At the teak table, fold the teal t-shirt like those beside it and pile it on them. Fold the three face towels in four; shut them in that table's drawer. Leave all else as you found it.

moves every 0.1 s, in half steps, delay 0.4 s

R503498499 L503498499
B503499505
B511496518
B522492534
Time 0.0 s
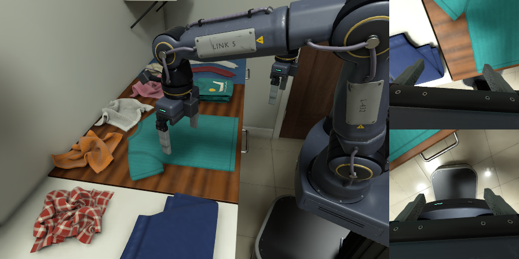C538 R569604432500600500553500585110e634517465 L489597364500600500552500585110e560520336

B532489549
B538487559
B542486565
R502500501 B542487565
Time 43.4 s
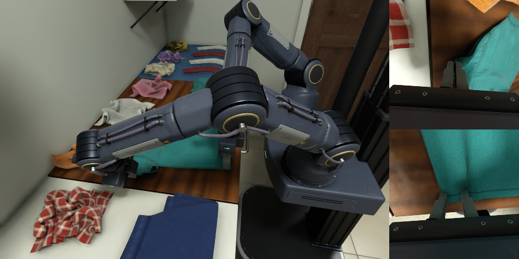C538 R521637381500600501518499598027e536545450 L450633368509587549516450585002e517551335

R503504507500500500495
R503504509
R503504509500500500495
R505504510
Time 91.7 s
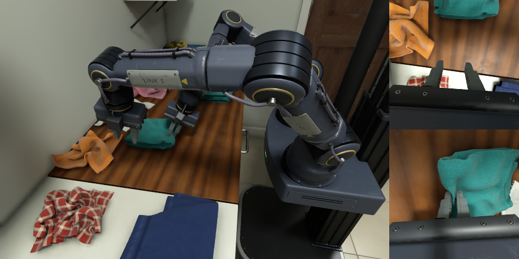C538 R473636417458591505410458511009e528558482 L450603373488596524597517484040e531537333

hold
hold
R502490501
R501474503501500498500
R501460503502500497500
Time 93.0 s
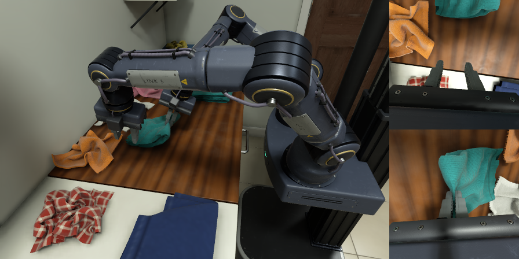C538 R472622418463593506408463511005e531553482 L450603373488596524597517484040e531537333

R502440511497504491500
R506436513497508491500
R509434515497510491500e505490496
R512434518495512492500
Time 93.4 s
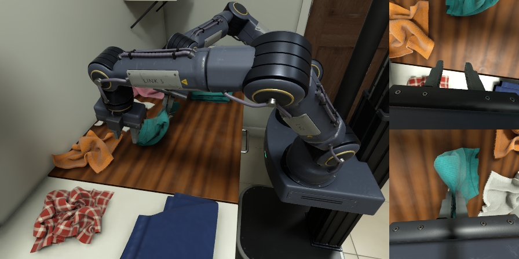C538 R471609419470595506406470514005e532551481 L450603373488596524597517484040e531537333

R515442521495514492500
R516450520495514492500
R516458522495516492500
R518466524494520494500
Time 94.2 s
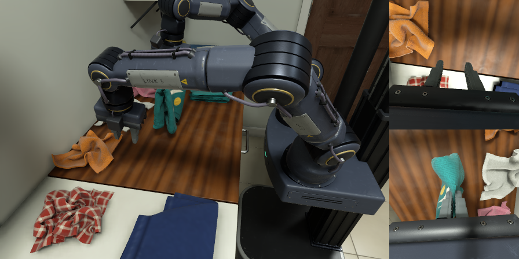C538 R475585427483599503407483532005e537544480 L450603373488596524597517484040e531537333

R525486521496522495500e511496516
R523490520498520496500e510498518
R520496517497518498500
R514498511498510499500
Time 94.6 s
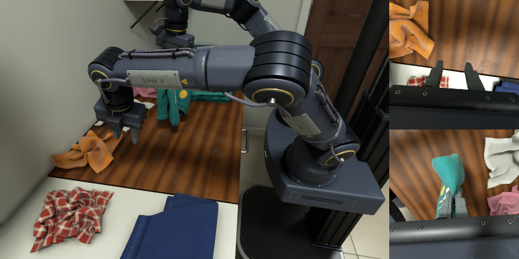C538 R479580431487599502414487550004e541541483 L450603373488596524597517484040e531537333

hold
hold
hold
R502498501
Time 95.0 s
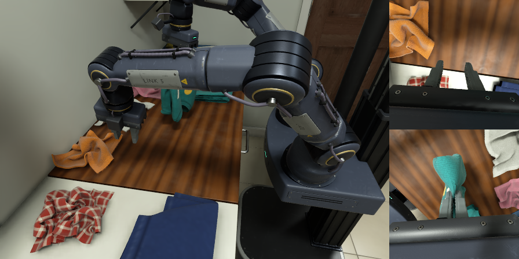C538 R483579435489599502422491562004e544539487 L450603373488596524597517484040e531537333

hold
hold
hold
hold
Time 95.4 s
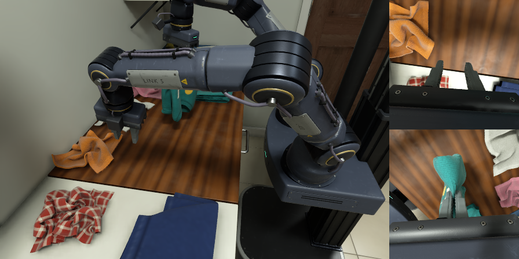C538 R484579435490599502422491562004e544539488 L450603373488596524597517484040e531537333

hold
hold
hold
hold
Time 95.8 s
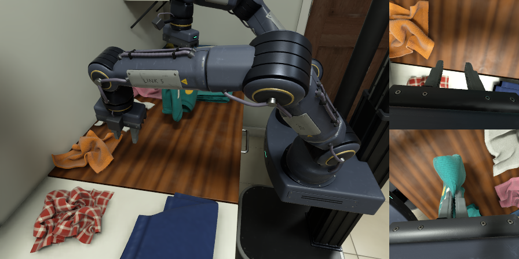C538 R484579435490599502422491562004e544539488 L450603373488596524597517484040e531537333

hold
hold
hold
hold
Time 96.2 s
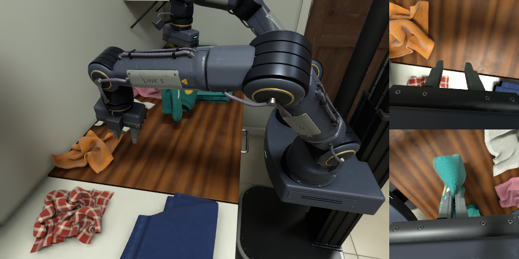C538 R484579435490599502422491562004e544539488 L450603373488596524597517484040e531537333

R506498506500508500500
R509498513497516501500
R510496514497518501500
R511496516498520499500
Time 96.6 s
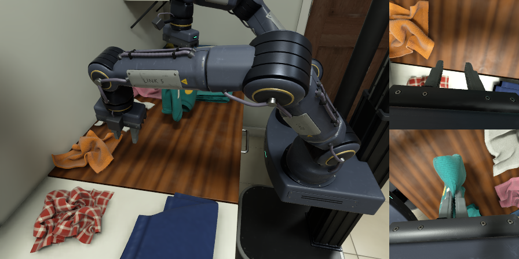C538 R484579435490599502422491562004e544539488 L450603373488596524597517484040e531537333

R511496516498520499500
R511498516497520501500
R512498518497522501500
R511496519497524501500
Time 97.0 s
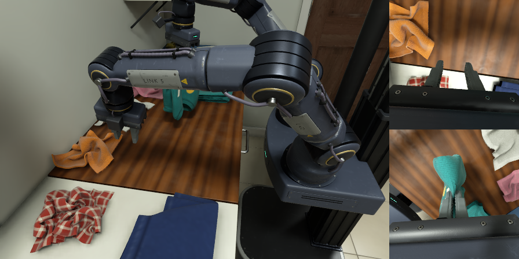C538 R485578438490599502430491571004e546538489 L450603373488596524597517484040e531537333

R511496519498524499500
R513496520498524499500
R512498522497526501500
R512498522497528501500
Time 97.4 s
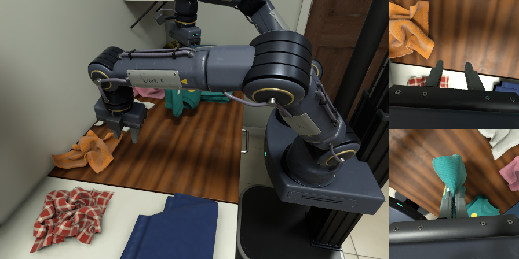C538 R487578441490599502442493581004e549536492 L450603373488596524597517484040e531537333

R512496522497528501500e515498514
R513496525497526501500
R512498526497526501500
R512498526498530499500
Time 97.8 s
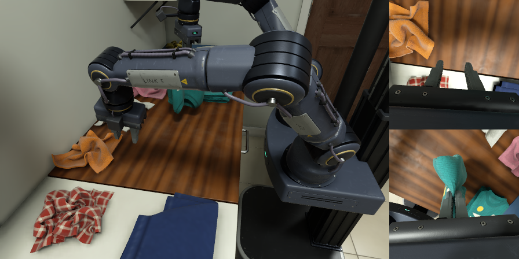C538 R489578446490600502459494591004e553534494 L450603373488596524597517484040e531537333

R510496525498530499500
R510498525497530501500
R509498530496530502500
R509498530496530502500
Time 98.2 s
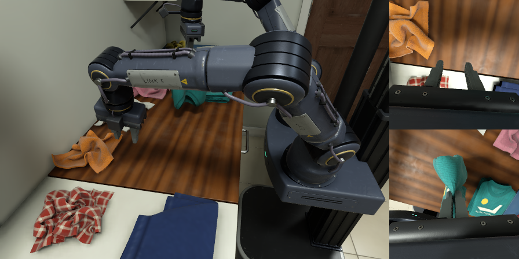C538 R491578451491600502479496598004e557533497 L450603373488596524597517484040e531537333

R508498529497532501500
R507500530497532501500
R507498533496530502500
R509498534496530502500
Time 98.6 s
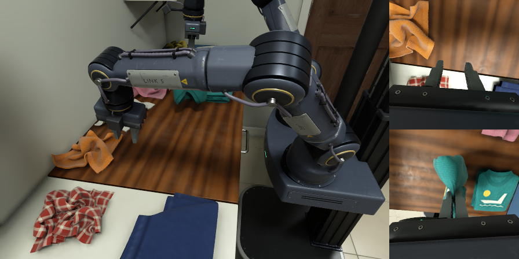C538 R493577457491600502502498600004e562531499 L450603373488596524597517484040e531537333

R509498534496532502500e521496511
R510498533498532503500e520498510
R510498533498530503500e522494507
R509498534496532502500
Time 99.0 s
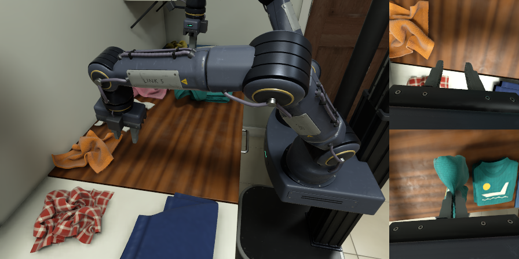C538 R494577464490599501526501597004e567529501 L450603373488596524597517484040e531537333

R508498536496532502500
R507500533497530501500
R509500534497532501500
R508498531498532503500
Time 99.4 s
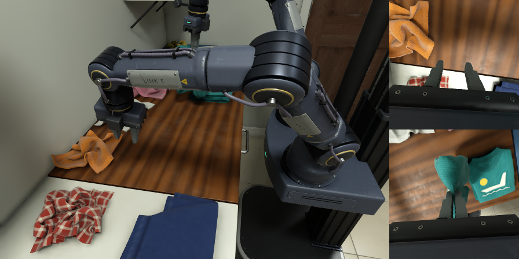C538 R496577471488599502548504587004e573527502 L450603373488596524597517484040e531537333

R508498531498532503500
R509498530496530502500
R508498529496528502500
R506498528497528505500
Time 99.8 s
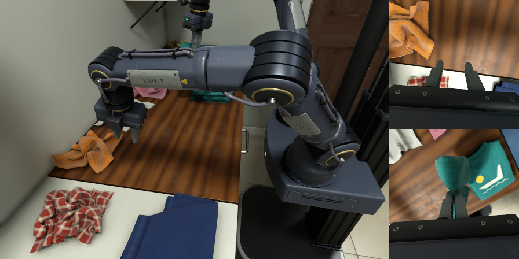C538 R497578479488599502568507573004e577526503 L450603373488596524597517484040e531537333

R505498525497530505500
R506500523495528504500
R505500525495528504500
R505502525495528504500
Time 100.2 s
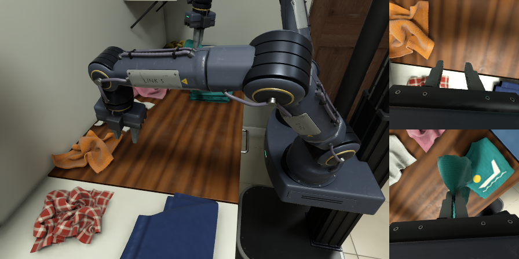C538 R498577486486599503583510556004e582524503 L450603373488596524597517484040e531537333

R505502522497526505500
R503500521497526505500
R503500521495526504500
R501502520495524504500
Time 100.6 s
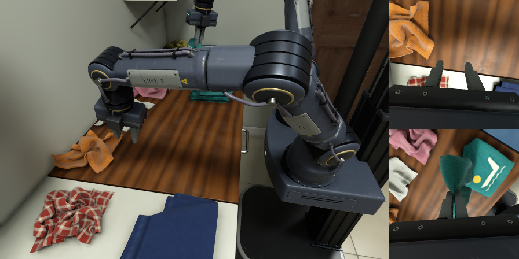C538 R499578491484599503592514536004e586523502 L450603373488596524597517484040e531537333

R503502518497522505500
R503502518497522505500
R504502517497522505500
R502502516496522502500
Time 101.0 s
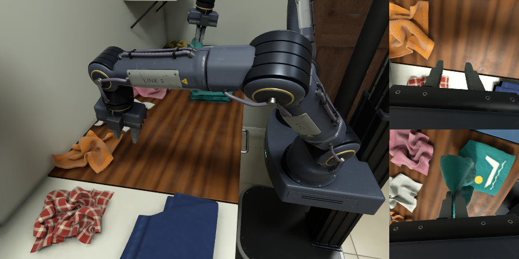C538 R499578496481598503597518516004e588522502 L450603373488596524597517484040e531537333

R502500516496520502500
R500502514498518503500
R501502513498518503500
R502500511498516503500
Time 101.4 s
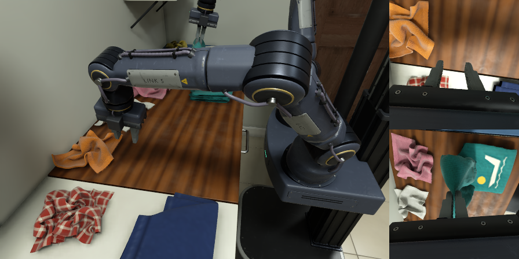C538 R499579500478598504598522499004e590522501 L450603373488596524597517484040e531537333

R502498508498510503500
hold
hold
hold
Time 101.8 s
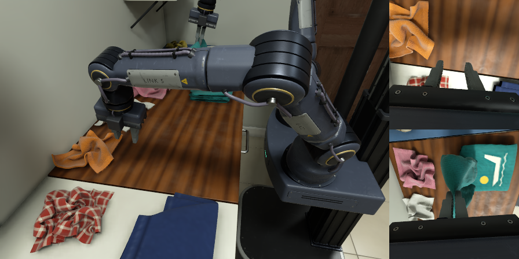C538 R499580503477597504596523485004e591522501 L450603373488596524597517484040e531537333

hold
hold
R501500498
hold
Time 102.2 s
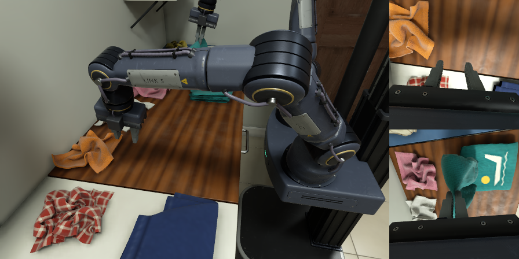C538 R499580504476597504595524482004e591521501 L450603373488596524597517484040e531537333

hold
R503498499
hold
hold
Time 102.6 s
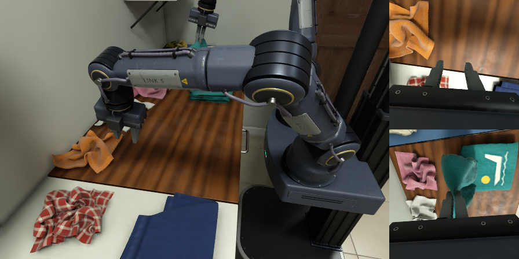C538 R499580503476597504595524482004e591521501 L450603373488596524597517484040e531537333

R503498499
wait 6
R499500502502502508500
R494502501504502517500
R494504501505500522500
R493506503504500527500
R496508502505500529500
R497510501505500529500
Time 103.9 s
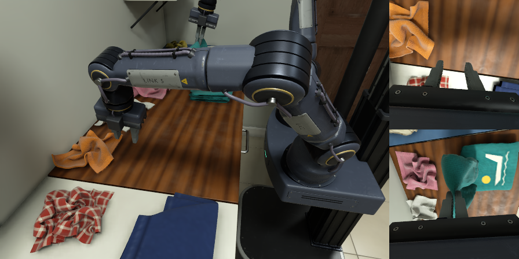C538 R498580503474596505595527482004e592521500 L450603373488596524597517484040e531537333

R500512500505500529500
R502514501505500529500
R504516500505500529500
R506518499506500528500
